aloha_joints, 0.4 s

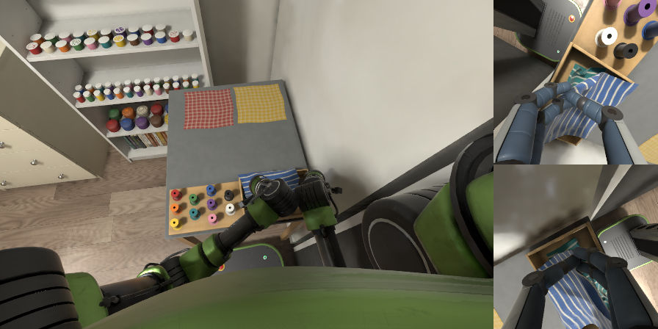R joints -3 -36 135 -31 -64 -151, 298 -290 143, -1 -21 -98, -91 42 -8, 0, tips 0 -3 142, 12 5 145, -12 7 143. L joints -65 2 109 -41 -103 -105, 308 -100 150, 0 0 -100, 93 38 0, 0, tips 0 -6 139, 12 -15 145, -12 -5 143. Torso joints 703. Base. Camera 92 -13 907, 43 -8 -90, -18 -98 0
[-1.133, 0.027, 1.896, -0.719, -1.806, -1.841, 0.00, 0.000, -0.006, 0.139, 0.012, -0.015, 0.145, -0.012, -0.005, 0.143, -0.053, -0.626, 2.356, -0.535, -1.119, -2.638, 0.00, 0.000, -0.003, 0.142, 0.012, 0.005, 0.145, -0.012, 0.007, 0.143, 0.703, 0.000, 0.000, 0.000]

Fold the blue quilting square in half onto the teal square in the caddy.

[-1.169, -0.001, 1.910, -0.712, -1.777, -1.852, 0.00, 0.000, -0.023, 0.126, 0.012, 0.006, 0.136, -0.012, 0.011, 0.135, -0.050, -0.668, 2.362, -0.544, -1.087, -2.621, 0.00, 0.000, 0.019, 0.128, 0.012, -0.016, 0.134, -0.012, -0.009, 0.136, 0.703, 0.000, 0.000, 0.000]
